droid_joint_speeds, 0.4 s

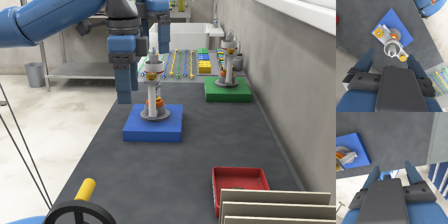R joints 2 26 89 0 -113 -1, 578 -232 1056, 1 0 -100, -1 -100 0, 72. L joints -22 40 73 0 -112 -121, 610 3 1105, 1 -1 -100, -60 80 -2, 94. Torso joints 831. Base. Camera 705 -886 1288, -6 92 -39, 100 6 -1

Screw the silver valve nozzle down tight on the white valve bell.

[0.00, 0.00, -0.01, 0.00, 0.00, 0.00, 0.23, 0.14, -0.20, 0.51, 0.06, -0.05, 0.86, 0.00, 0.000, 0.000, 0.000, 0.000]
